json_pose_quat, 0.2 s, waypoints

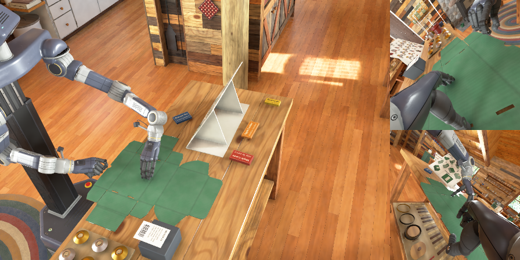R 397 -58 22, 32 29 -90, 72 54 43, 26, tips 16 19 106, 16 75 107, 7 44 74, -10 40 66, -21 39 60. L 591 51 14, 2 -4 -100, -3 100 -4, 96, tips 16 16 122, 21 -106 124, 5 -104 124, -13 -107 122, -28 -104 102. Base. Camera 1314 -792 1169, -36 66 -66, 91 41 -9
{"right": {"position": [0.397, -0.058, 0.022], "rotation": [0.079, 0.431, 0.875, 0.207], "gripper": 0.026, "thumb": [0.016, 0.019, 0.106], "index": [0.016, 0.075, 0.107], "middle": [0.007, 0.044, 0.074], "ring": [-0.010, 0.040, 0.066], "little": [-0.021, 0.039, 0.060]}, "left": {"position": [0.591, 0.051, 0.014], "rotation": [0.009, -0.016, 1.000, -0.020], "gripper": 0.096, "thumb": [0.016, 0.016, 0.122], "index": [0.021, -0.106, 0.124], "middle": [0.005, -0.104, 0.124], "ring": [-0.013, -0.107, 0.122], "little": [-0.028, -0.104, 0.102]}, "base": [0.000, 0.000, 0.000]}

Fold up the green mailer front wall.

{"right": {"position": [0.399, -0.058, 0.021], "rotation": [0.072, 0.432, 0.875, 0.203], "ring": [-0.010, 0.040, 0.064]}, "left": {"position": [0.589, 0.054, -0.004], "rotation": [0.002, -0.016, 1.000, -0.016], "thumb": [0.015, 0.009, 0.124], "middle": [0.002, -0.109, 0.125]}}
